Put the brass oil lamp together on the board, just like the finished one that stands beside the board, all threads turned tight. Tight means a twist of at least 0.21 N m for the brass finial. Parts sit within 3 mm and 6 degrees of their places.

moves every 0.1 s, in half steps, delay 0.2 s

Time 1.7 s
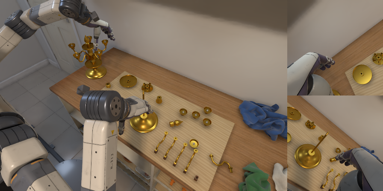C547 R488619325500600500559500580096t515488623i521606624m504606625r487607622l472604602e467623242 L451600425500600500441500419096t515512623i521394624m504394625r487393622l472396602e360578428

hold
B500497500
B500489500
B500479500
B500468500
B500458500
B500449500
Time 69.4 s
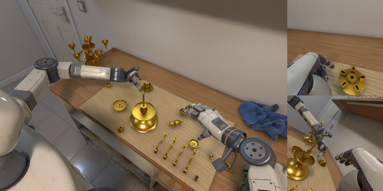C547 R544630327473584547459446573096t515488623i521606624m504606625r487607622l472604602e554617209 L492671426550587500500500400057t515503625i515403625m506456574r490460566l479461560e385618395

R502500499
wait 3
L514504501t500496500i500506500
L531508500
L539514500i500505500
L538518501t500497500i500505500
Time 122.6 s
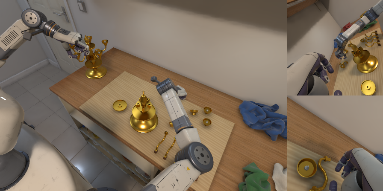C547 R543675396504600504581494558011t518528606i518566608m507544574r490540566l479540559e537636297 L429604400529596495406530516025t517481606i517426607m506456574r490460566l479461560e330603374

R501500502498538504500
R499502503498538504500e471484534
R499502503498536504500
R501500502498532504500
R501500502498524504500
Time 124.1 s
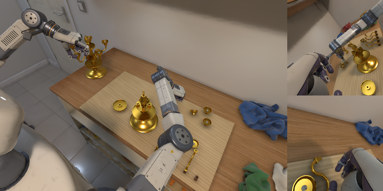C547 R544676397499600500599500511011t518528606i518566608m507544574r490540566l479540559e524632311 L429604400529596495406530516025t517481606i517426607m506456574r490460566l479461560e330603374

R501510509500518500500
R500514507500518500500
R500522504500514500500e476486519
R499530503499508498500e482488513
R503530501499504498500e487494510
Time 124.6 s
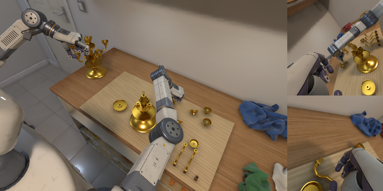C547 R544681399499600500600501495011t518528606i518566608m507544574r490540566l479540559e516629316 L429604400529596495406530516025t517481606i517426607m506456574r490460566l479461560e330603374

R501526502500502500500e489502504
R500516500e497502502
hold
Rt500500501
hold
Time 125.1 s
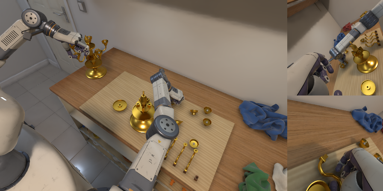C547 R544685399500600500600500494011t518528606i518566608m507544574r490540566l479540559e514629317 L429604400529595495406530516025t517481606i517426607m506456574r490460566l479461560e330603374

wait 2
R500504500
R500506500
R500506500e499494503
R500506500
R500500500t500500499
hold
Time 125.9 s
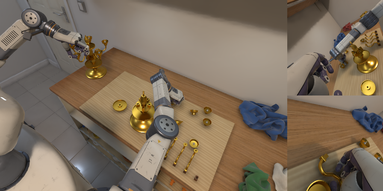C547 R544686399500600500600500494011t518529607i518566608m507544574r490540566l479540559e514628318 L429604400529595495406530516025t517481606i517426607m506456574r490460566l479461560e330603374

hold
hold
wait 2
Rt500505500i500495500
hold
R500502500i501495500
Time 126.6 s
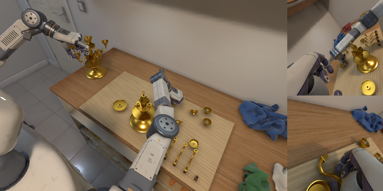C547 R544686399500600500600500494011t517529606i518565608m507544574r490540566l479540559e514628318 L429604400529595495406530516025t517481606i517426607m506456574r490460566l479461560e330603374

Ri501495500
Ri501495500
Rt500502500i500495500
Rt500503500i500495500
Rt500503500i500495500
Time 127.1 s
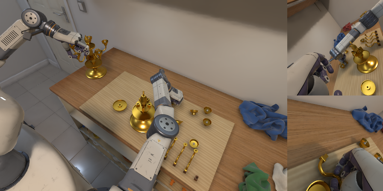C547 R544686399500600500600500494002t517534606i519557608m507544574r490540566l479540559e514628318 L429604400529595495406530516025t517481606i517426607m506456574r490460566l479461560e330603374

Rt500501500i500501500
Rt500501499i500498498
Rt501504497i501495496m500500497r500500497l500500498
Rt501506496i502492496
Rm500500497r500500497l500500497
Ri501493497m500500497r500500497
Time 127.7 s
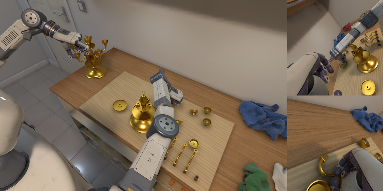C547 R544686399500600500600500494000t518537605i519555607m507544572r490540564l479540558e514628318 L429604400529595495406530516025t517481606i517426607m506456574r490460566l479461560e330603374

Rt500506498m500500497r500500497l501501498
Rm500500497r500500497l501501498
Rm500500497r500500497l500501498
hold
Rm500500497r500501498l500500498
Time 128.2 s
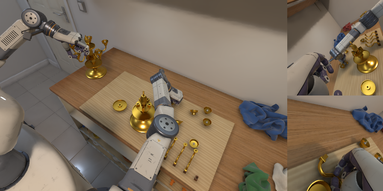C547 R544686399500600500600500494000t517537605i519554607m507544567r491540560l479541554e514628318 L429604400529595495406530516025t517481606i517426607m506456574r490460566l479461560e330603374

hold
Rm500501497l500501498
Rr499501499
hold
hold
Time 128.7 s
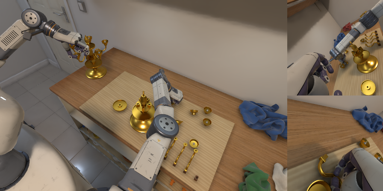C547 R544686399500600500600500494000t517537606i519554607m507545563r490541557l478542551e514628318 L429604400529595495406530516025t517481606i517426607m506456574r490460566l479461560e330603374

R499486498501500502500r500501499
R499464494502500503500
R489450478503498512500e560480469
R479450457506494526500t501507497i501492496r500501499e592486443
R472454438509492534500
R471454431511490538500
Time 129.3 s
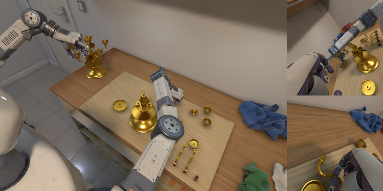C547 R541678395491600502599509496000t518537606i519554608m507545562r490542556l478542551e526625311 L429604400529595495406530515025t517481606i517426607m506456574r490460566l479461560e330603374

R468454431509490539500
R465456434509492539500
R465456434509492539500
R467458433509490539500
R467458433510490540500
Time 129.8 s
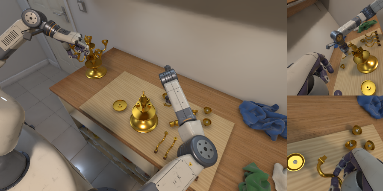C547 R533667380463592509593537504000t518537606i519554608m507545562r490543556l478542551e544630292 L429604400529595495406530516025t517481606i517426607m506456574r490460566l479461560e330603374

R467458433510490540500e533518431
R467458433509492539500
R465458434509492539500
R465458434510490540500
R465460434510490540500
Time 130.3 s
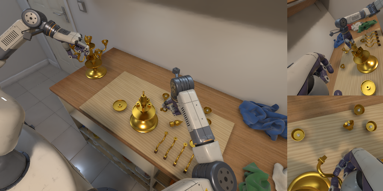C547 R523656363434574513575564515000t518537606i519554608m507545562r490543556l478542551e552635275 L429604400529595495406530516025t517481606i517426607m506456574r490460566l479461560e330604374

R461462439510490540500
R456464450507490540500
R447466466507490540500
R439468483506490541500
R432472496505490539500
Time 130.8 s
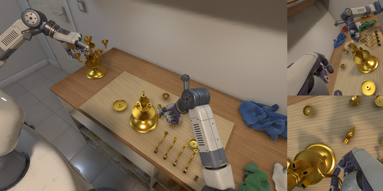C547 R512645348412547511548584526000t518537606i519554608m507545562r490543556l478542551e553641262 L429604400529595495406530516025t517481606i517426607m506456574r490460566l479461560e330604374

R431476506504492537500
R442488509503494528500
R462504506502496520500
R481510504
R494506501500498504500
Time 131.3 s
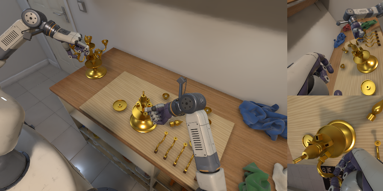C547 R496639348402519507520593532000t518537606i519554608m507545562r490543556l478542551e549649265 L429604400529595495406530515025t517481606i517426607m506456574r490460566l479461560e330603374

hold
hold
hold
R500502500500502500500
R499504498500506500500
R499504498502508499500
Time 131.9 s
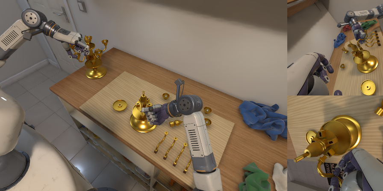C547 R495640348401515506516593532000t518537606i519554608m507545562r490543556l478542551e548650265 L429604400529595495406530516025t517481606i517426607m506456574r490460566l479461560e330603374

R501502497502508499500
R502502499500506500500
R500504500500506500500
R500504500500506500500
R499504498499506498500
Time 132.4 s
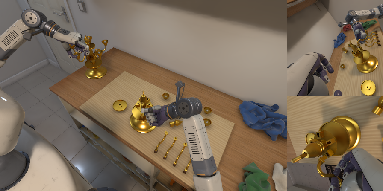C547 R495641348402516511518593532000t518537606i519554608m507545562r490543556l478542551e549651262 L429604400529595495406530516025t517481606i517426607m506456574r490460566l479461560e330603374

R499504498499506498500
R499506498500506500500
R500508500
R502510499
hold
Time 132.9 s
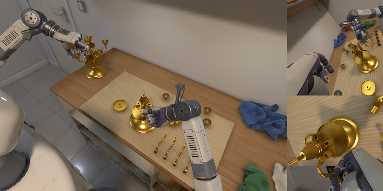C547 R494642348403516517521593530000t518537606i519554608m507545562r490543556l478542551e549652260 L429604400529595495406530516025t517481606i517426607m506456574r490460566l479461560e330604374

hold
hold
R500506500497500499500
R500512500496500500500i502492494
R498516501496500500500
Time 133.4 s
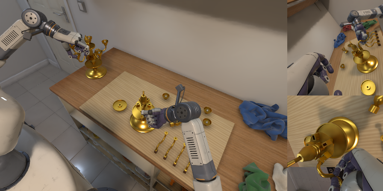C547 R494643348403516517521593530000t517537606i519554608m507545562r490543556l478542551e549652259 L429604400529595495406530516025t517481606i517426607m506456574r490460566l479461560e330603374

R497514499496500500500
R500508500496500500500
hold
hold
hold
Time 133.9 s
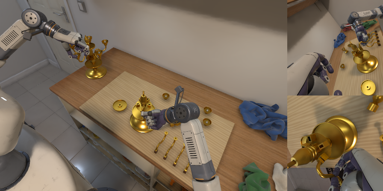C547 R494646348403516516520594527000t517537606i520554608m507545562r490543556l478542551e548652260 L429604400529595495406530516025t517481606i517426607m506456574r490460566l479461560e330603374

R500500500498500501500
hold
R500498500497500502500
R500498500496500500500
R500498500494500501500
R498496501
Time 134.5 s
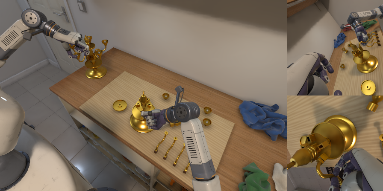C547 R494646348403516516519595525000t517537606i520554608m507545562r490543556l478542551e548652260 L429604400529595495406530516025t517481606i517426607m506456574r490460566l479461560e330604374

R500496500497500502500
R500496500497500502500
R500498500495500503500
hold
R500502500
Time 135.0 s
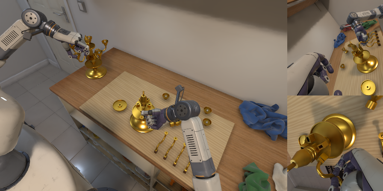C547 R494646348402515515518596521000t518537606i520554608m507545562r490543556l478542551e548651262 L429604400529595495406530516025t517481606i517426607m506456574r490460566l479461560e330603374

R500504500t502507498
R500506500503498501500
R500504500504498500500
hold
R500502500
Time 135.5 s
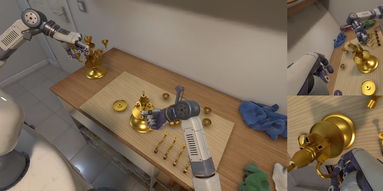C547 R494646348402514514517596521000t518537606i520554608m507545562r490543556l478542551e548652261 L429604400529595495406530516025t517481606i517426607m506456574r490460566l479461560e330603374

hold
hold
R500500500
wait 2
Rt501503498i500496497
Rt500499500i500499500
Rt500498500i500502500
Rt500496500i500504500
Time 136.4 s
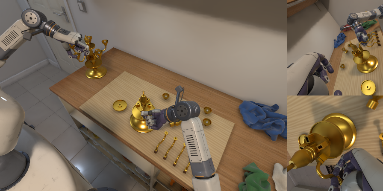C547 R494646348402515514517596522000t518536606i519554608m507545562r490543556l478542551e548652261 L429604400529595495406530516025t517481606i517426607m506456574r490460566l479461560e330604374

Rt500495502i499508500m500499503r500499502l500499501
Rt500496500i499506500m500499506r500498506l500500503
Rt500500499m500500506r500499504l500499503
Rt500501499m499500506l501498506
Ri499500500m499500505r500498503
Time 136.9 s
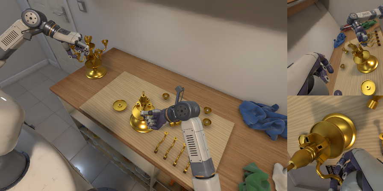C547 R494647348402515514517596522007t517531607i519562608m507544567r490541560l478541553e548652261 L429604400529595495406530516025t517481606i517426607m506456574r490460566l479461560e330603374

Rm500499504r500498504
Rm500500502l500500502
Rm500500502r500500502
hold
R502500499r500501501
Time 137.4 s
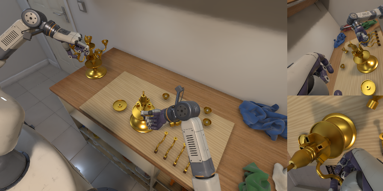C547 R494646348402515514517596522006t517532606i518562608m506543574r490539565l479539559e548652261 L429604400529595495406530516025t517481606i517426607m506456574r490460566l479461560e330603374

R514498496r500501501
R527496495
R541494494
R545494494
R540494493500502500500
R527496495
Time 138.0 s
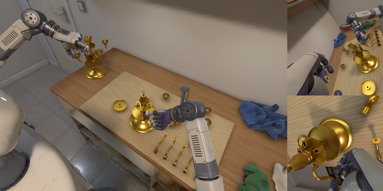C547 R502646346402514514517596522006t517532606i518562608m506543574r490540566l479539559e549650259 L429604400529595495406530516025t517481606i517426607m506456574r490460566l479461560e330603374

R514498496
hold
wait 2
Rt500500502i500501502m500500501
Rt501493509i499510511m500501510
Rt501481517i501525517m499512533
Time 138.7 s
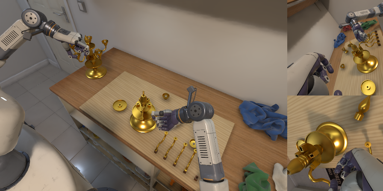C547 R505645346402514515518596522006t517532607i518562609m506543574r490540566l479539559e550650257 L429604400529595495406530516025t517481606i517426607m506456574r490460566l479461560e330604374

Rt498464514i504536512m497541546
Rt499465507i504528504m501554537
Rt498477500i505513499m502546515
Ri503506498m502526501
Ri502503499
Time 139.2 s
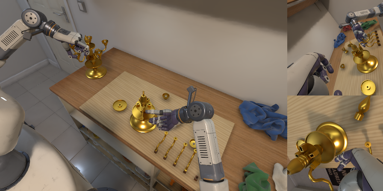C547 R505645346402514515518596522094t516490624i522602625m506596627r490540566l479539559e550650257 L429604400529595495406530516025t517481606i517426607m506456574r490460566l479461560e330603374

hold
R501500502502496499500t499511501i500484501m500488500
R503502501501488495500i500484501
R503504498503480489500t500513500i500487500m500488500
R503504498504474484500t500511500i500488500m500488500
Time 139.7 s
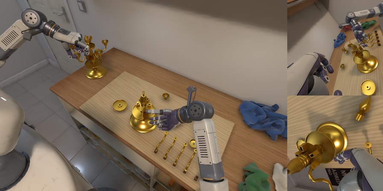C547 R506645346402516512518596523082t515497625i523592625m506596625r490540566l479539559e550649259 L429604400529595495406530516025t517481606i517426607m506456574r490460566l479461560e330603374

R503504498505470481500t500512500i500487500m500488500
R503504498504466479500t500514500i500488500m500488500e505472532
R503506498504466479500t500512500i500495500m500488500e513456525
R502504496504466479500t500510500i500495500m500490500e518444519
R504506495504466479500t500502500i500496500m500495500e516448519
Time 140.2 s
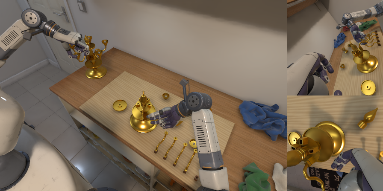C547 R507647344407533484526590534042t515518624i523575625m506575625r490540566l479539559e552643266 L429604400529596495406530516025t517481606i517426607m506456574r490460566l479461560e330603374

R504504495507468480500t500503500m500497500e511452519
R502506496507468480500e509456518
R502506496507466480500t500508499i500497500m500496499r500500498l500500498e507456519
R502506496508466481500t500502500i500499500m500499500r499500500l501500500e506458517
R502504496510466482500t500499500i500501500m500501500r500500501l500500501
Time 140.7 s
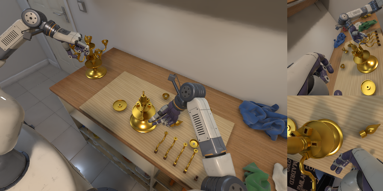C547 R508649342421549462530584545032t515523624i523571625m506570625r490540565l478539559e555630271 L429604400529596495406530516025t517481606i517426607m506456574r490460566l479461560e330603374

R501506495510466482500e503468510
R500506493511466484500
R500506493514468485500e504476502
R500506493514466485500
R502506492517466485500
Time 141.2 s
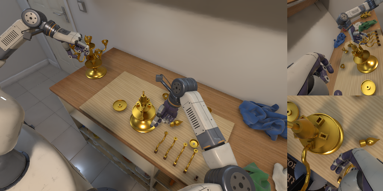C547 R509651340443563447525574562034t515522624i523571625m506571625r490540566l478539560e555623273 L429604400529595495406530516025t517481606i517426607m506456574r490460566l479461560e330603374

R500506493518466487500
R502506492517468490500
R501506490517468490500
R501506490517466490500
R501506490519466489500
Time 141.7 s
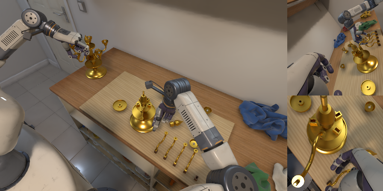C547 R511653338467576444512562578034t515522624i523571625m506571625r490540566l478539560e556622272 L429604400529595495406530516025t517481606i517426607m506456574r490460566l479461560e330603374

R502506492518466491500
R501508490519466493500
R501508490519466493500
R503508489520468495500
R503506489520468498500
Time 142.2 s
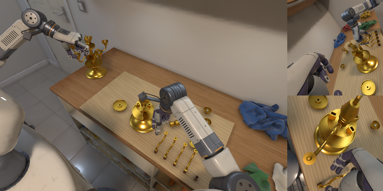C547 R512656336490587452491548588034t515522624i523571625m506571625r490540566l478539560e557623267 L429604400529595495406530516025t517481606i517426607m506456574r490460566l479461560e330603374

R503508486521466499500
R504508488521466499500
R504508488520466502500
R504508488521466504500
R504508488521466504500
